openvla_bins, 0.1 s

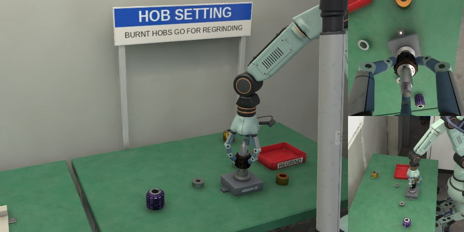R 230 133 1314, 0 94 35, -37 32 -87, 47, tips 0 -32 147, 28 16 147, -27 16 147. Camera 701, 0 -94 -35

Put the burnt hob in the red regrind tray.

128 114 123 128 128 128 58 128 129 127 127 128 127 129 128 127
